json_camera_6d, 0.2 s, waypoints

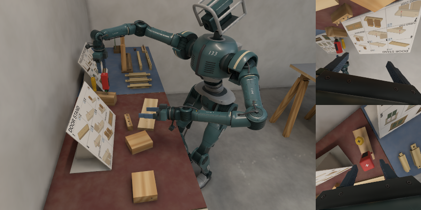R -357 -232 1285, -2 81 59, 16 -58 80, 64. L -65 37 1017, -97 -4 26, -26 23 -94, 110. Base. Camera 822, 3 -82 -58
{"right": {"position": [-0.357, -0.232, 1.285], "rotation": [-0.986, -0.116, 0.118, 0.164, -0.576, 0.801], "gripper": 0.064}, "left": {"position": [-0.065, 0.037, 1.017], "rotation": [0.025, 0.973, 0.230, -0.259, 0.228, -0.938], "gripper": 0.110}, "base": [0.000, 0.000, 0.000]}

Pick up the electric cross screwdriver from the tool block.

{"right": {"position": [-0.357, -0.231, 1.285], "rotation": [-0.986, -0.117, 0.117, 0.163, -0.576, 0.801], "gripper": 0.064}, "left": {"position": [-0.067, 0.087, 1.045], "rotation": [0.232, 0.840, 0.490, 0.082, 0.485, -0.871], "gripper": 0.110}, "base": [0.000, 0.000, 0.000]}
